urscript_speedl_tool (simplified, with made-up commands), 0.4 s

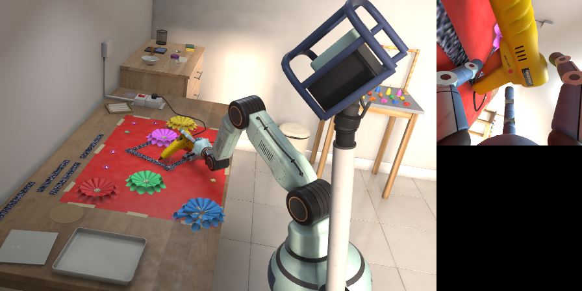R -6 891 1756, -45 15 88, 19 -95 26, 94, tips 0 -58 146, 69 40 145, -23 13 146. Base. Camera 1722, 6 45 89, 99 -13 0

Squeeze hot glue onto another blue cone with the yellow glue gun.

speedl(in_tool([0.003, 0.009, -0.129, 0.00, 0.00, 0.00]), a=5)
rq_move(76)
set_thumb([0.000, 0.001, 0.003])
set_index([0.009, 0.006, -0.003])
set_middle([-0.005, 0.004, 0.003])
set_base([0.000, 0.000, 0.000])
